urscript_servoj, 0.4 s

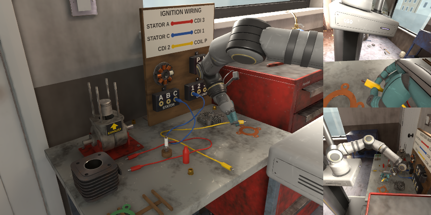R joints -33 79 -57 75 -127 -105 22, 401 -8 45, -32 -33 -89, -72 69 0, 2, tips 15 28 90, 16 47 92, 6 38 53. Torso joints 585. Base. Camera -74 629 440, 75 -53 -39, -59 -81 -5
servoj([-0.5744, 1.3734, -0.9945, 1.3112, -2.2134, -1.8257, 0.3759])
rq_move(249)
set_thumb([0.015, 0.028, 0.090])
set_index([0.016, 0.047, 0.092])
set_middle([0.006, 0.038, 0.053])
set_torso([0.585])
set_base([0.000, 0.000, 0.0000])

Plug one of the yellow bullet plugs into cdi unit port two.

servoj([-0.4344, 1.1994, -0.9504, 1.3997, -2.0945, -1.8188, 0.7811])
rq_move(255)
set_thumb([0.016, 0.036, 0.087])
set_index([0.017, 0.040, 0.087])
set_middle([0.006, 0.038, 0.052])
